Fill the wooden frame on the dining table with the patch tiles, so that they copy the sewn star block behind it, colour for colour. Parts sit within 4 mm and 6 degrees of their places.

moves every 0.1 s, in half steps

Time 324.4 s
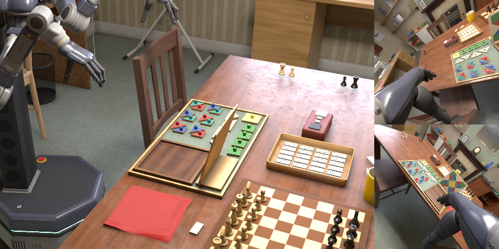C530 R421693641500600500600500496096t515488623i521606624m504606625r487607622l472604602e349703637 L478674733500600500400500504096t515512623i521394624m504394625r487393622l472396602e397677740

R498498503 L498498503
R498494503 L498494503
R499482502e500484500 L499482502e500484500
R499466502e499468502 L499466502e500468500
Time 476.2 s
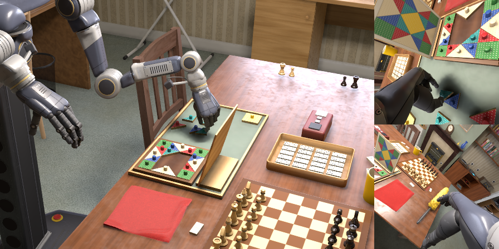C530 R427668516500600500597500475096t515488623i521606624m504606625r487607622l472604602e356678527 L520746661505596529452477585013t515473624i515432625m506457574r490460566l479461559e436713677

hold
hold
hold
L501502503
L499506504502500501500
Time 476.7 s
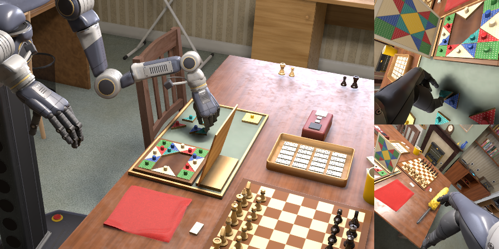C530 R427668516500600500597500475096t515488623i521606624m504606625r487607622l472604602e356678527 L520746662505596529453476585013t515473624i515432625m506457574r490460566l479461559e436713677

L501510506503500499500
L501510506
L499510504503500499500
L499510504
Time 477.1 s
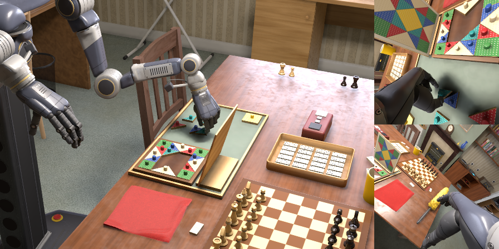C530 R427668516500600500597500475096t515488623i521606624m504606625r487607622l472604602e356678527 L521748662505595531452475584013t515473624i515432625m506457574r490460566l479461559e436714677

L499510504
L501508506
L499504504
hold
hold
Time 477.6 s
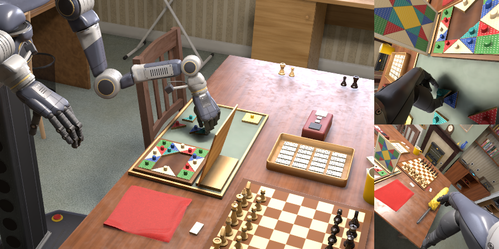C530 R427668516500600500597500475096t515488623i521606624m504606625r487607622l472604602e356678527 L521750663505595531452475584013t515473624i515432625m506457574r490460566l479461559e436714677

Lt500498500i500501500
Lt500496500i500503500
hold
Lt500496500i500503500
Lt500496500i500503500
Li500503500
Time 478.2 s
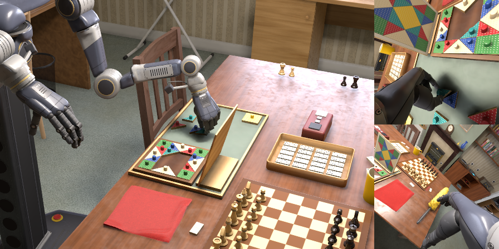C530 R427668516500600500597500475096t515488623i521606624m504606625r487607622l472604602e356678527 L521750663505595531452475584008t515468624i515435625m506457574r490460566l479461559e436714677

Lt500496500i500504500
Lt500496500i500504500
Li500504500
Lt500496500i501504500
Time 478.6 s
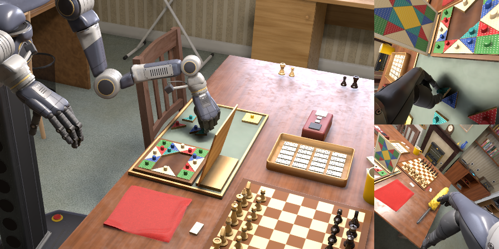C530 R427668516500600500597500475096t515488623i521606624m504606625r487607622l472604602e356678527 L521750663505595531452475584001t515464625i515439626m506457574r490460566l479461559e436714677

Lt500498499i500503499
Lt501494498i501506498m500500497r500500497l500500498
hold
Lt501493498i501507498m500500497r500500497l500500497
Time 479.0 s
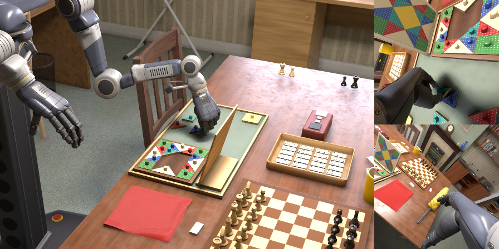C530 R427668516500600500597500475096t515488623i521606624m504606625r487607622l472604602e356678527 L521750663505595531452475584000t515464624i516441626m507457572r490460564l479461558e436714677

Li501507498m500500497r500500497
Lm500500497r500500497l501499498
Lt500495499i501505499m500500497l500499498
Lr500499498
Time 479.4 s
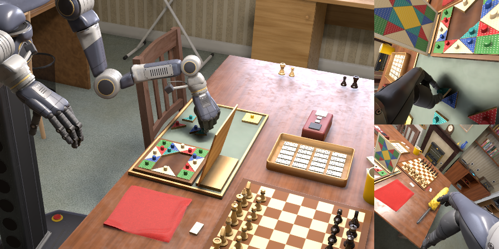C530 R427668516500600500597500475096t515488623i521606624m504606625r487607622l472604602e356678527 L521750663505595531452475584000t515464624i516441626m507456568r490460561l479460555e436714677

hold
hold
L499484502
L499464502
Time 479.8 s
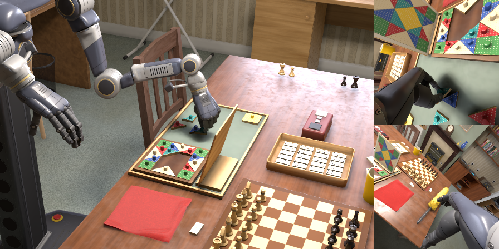C530 R427668516500600500597500475096t515488623i521606624m504606625r487607622l472604602e356678527 L521747663505595531453475584000t515464625i516441626m507456568r490459560l478460555e436714677

L497456498497492498500
L494460491493482496500
L492468480490474493500
L486480470489468491500
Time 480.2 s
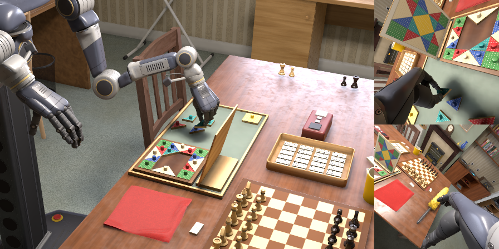C530 R427668516500600500597500475096t515488623i521606624m504606625r487607622l472604602e356678527 L520740659505596527439481577000t515464625i516441626m507456568r490459560l478460555e435714676

L484490463491464492500
L481496459491462492500
L482498457491462492500
L482500457490464493500
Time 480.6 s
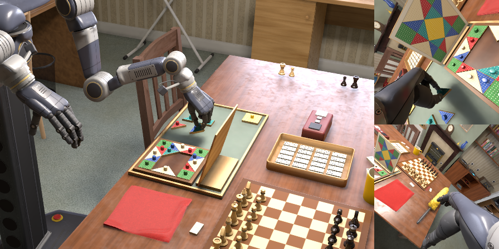C530 R427668516500600500597500475096t515488623i521606624m504606625r487607622l472604602e356678527 L516739649504598522419490558000t515464625i516441626m507456568r490459560l478460555e428716676

L482500457490464493500
L481500459492464495500t502494498
L481498459492462495500
L481498456492462495500
